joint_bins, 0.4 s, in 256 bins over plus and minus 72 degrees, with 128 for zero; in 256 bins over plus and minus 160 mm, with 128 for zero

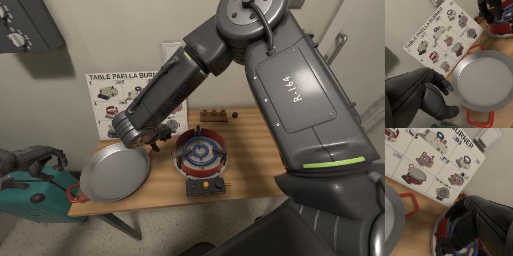R joints 124 10 -131 115 83 -75 139, 469 -73 144, -1 -2 -100, 76 -65 1, 35, tips 10 15 104, 18 62 105, 4 63 105, -8 36 48, -18 34 44. L joints 108 70 -110 122 80 -49 22, 481 221 171, 0 0 -100, -83 56 0, 29, tips 10 -19 104, 18 -60 106, 3 -60 105, -8 -34 55, -18 -33 50. Torso joints 666. Base. Head -26 46. Camera 126 -34 558, 63 -30 -72, -44 -90 0

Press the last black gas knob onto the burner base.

136 153 116 138 112 139 108 146 128 126 128 128 130 128 128 130 128 128 128 128 128 128 128 128 128 128 128 128 128 128 90 128 128 128 128 128 128 128 128 128 128 128 128 128 128 128 128 128 128 128 128 128
